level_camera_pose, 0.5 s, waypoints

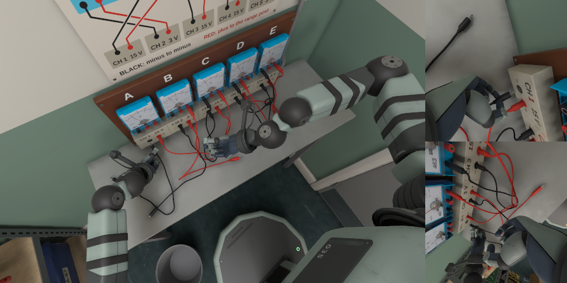R -35 587 227, -100 4 -3, 4 100 5, 11, tips 14 23 91, 14 56 91, 5 36 62, -8 34 55. L -194 705 250, 36 31 88, 33 -92 19, 2, tips 14 -27 90, 15 -46 92, 6 -38 53, -8 -36 46. Base. Camera 762, -1 93 38, 100 1 0
R491647307400504497504600505011t500500500i500500500m500500500r500500500 L451676312536531588533408519002t500500500i500500500m500500500r500500500 B500500500

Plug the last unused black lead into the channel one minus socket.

Rt499500500i500501500r500500501 L451677314536531588533408519000t501492497i501508496
